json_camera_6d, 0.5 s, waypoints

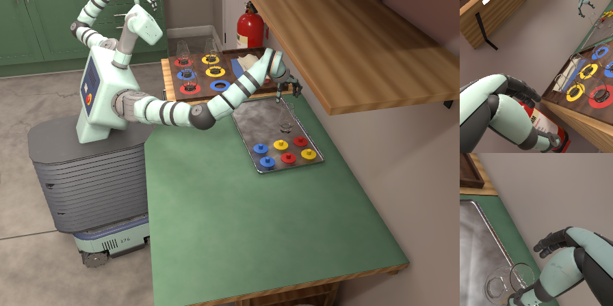R 209 -205 1448, -1 76 65, 84 -35 42, 67, tips 13 -1 105, 18 79 105, 3 78 105. L -390 -683 1903, 42 75 52, -88 19 43, 52, tips 13 -7 105, 18 -71 106, 4 -72 106. Base. Camera 943, 0 -76 -65
{"right": {"position": [0.209, -0.205, 1.448], "rotation": [-0.547, -0.549, 0.632, 0.837, -0.353, 0.417], "gripper": 0.067, "thumb": [0.013, -0.001, 0.105], "index": [0.018, 0.079, 0.105], "middle": [0.003, 0.078, 0.105]}, "left": {"position": [-0.390, -0.683, 1.903], "rotation": [-0.218, 0.638, -0.739, -0.883, 0.194, 0.428], "gripper": 0.052, "thumb": [0.013, -0.007, 0.105], "index": [0.018, -0.071, 0.106], "middle": [0.004, -0.072, 0.106]}, "base": [0.000, 0.000, 0.000]}

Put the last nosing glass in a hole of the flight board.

{"right": {"position": [0.216, -0.165, 1.476], "rotation": [-0.547, -0.543, 0.637, 0.837, -0.357, 0.415], "gripper": 0.067, "thumb": [0.013, -0.001, 0.105], "index": [0.018, 0.079, 0.105], "middle": [0.003, 0.079, 0.105]}, "left": {"position": [-0.390, -0.683, 1.903], "rotation": [-0.218, 0.637, -0.739, -0.883, 0.194, 0.428], "gripper": 0.052, "thumb": [0.013, -0.007, 0.105], "index": [0.018, -0.072, 0.106], "middle": [0.004, -0.072, 0.106]}, "base": [0.000, 0.000, 0.001]}
